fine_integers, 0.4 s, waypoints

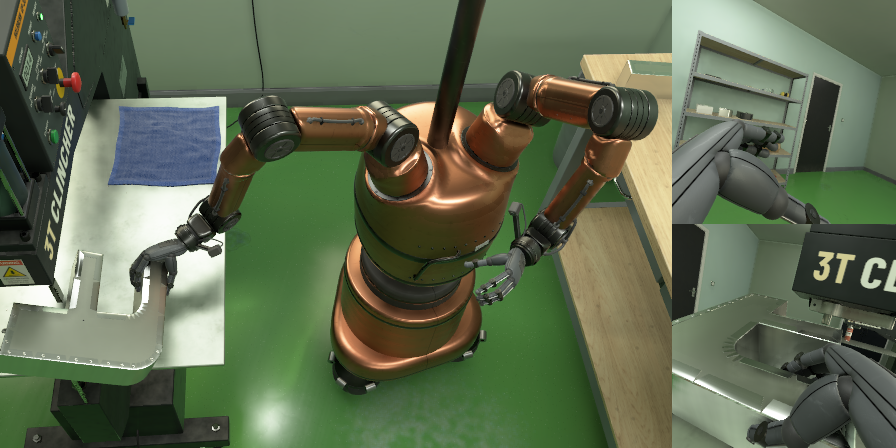R 129 -732 78, 56 -48 -68, -26 -88 41, 46, tips 12 5 104, 18 63 106, 3 63 106, -11 63 102. L 379 -113 183, -15 -95 -29, -88 26 -39, 81, tips 13 10 103, 18 -89 104, 3 -89 105, -11 -90 102. Camera 957 -692 1427, -52 24 -82, 35 94 5
12878,-73154,7798,24973,-1486,8751,4565,1191,472,10415,1797,6275,10569,323,6320,10563,-1064,6346,10216,37913,-11316,18257,9797,-18161,12199,8060,1261,1028,10332,1775,-8900,10427,333,-8949,10526,-1056,-9013,10209

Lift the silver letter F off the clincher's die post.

14212,-70364,7792,26105,-4013,9376,3070,1088,3675,9816,1772,4492,10078,334,5358,10303,-983,5869,10137,33675,-16532,16069,4798,-21424,12307,8060,1260,1026,10332,1776,-8897,10428,333,-8946,10526,-1057,-9014,10208
